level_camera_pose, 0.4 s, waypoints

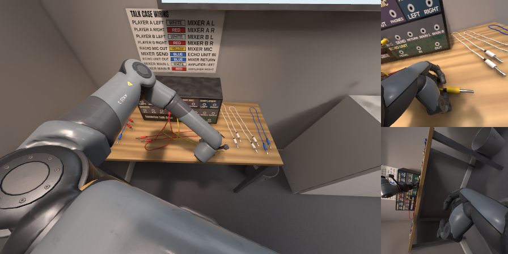R 144 710 -97, -82 -19 54, 40 48 78, 12, tips 18 26 108, 26 66 109, 6 44 75, -13 40 67. L 120 643 346, 37 93 2, 21 -6 -98, 12, tips 17 -26 106, 26 -66 108, 6 -44 75, -13 -40 67. Base. Head 21 52. Camera 1440, 0 79 62, 100 0 0
R536677226418481554540548578012t500500500i500500500m500500500r500500500 L530661337537593502521494402012t500500500i500500500m500500500r500500500 B500500500 E500500

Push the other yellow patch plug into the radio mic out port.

R536677226418481554540548578013i499500500 L530661337537593502521494402003t501493499i500508497m500500497r500500497 E499500
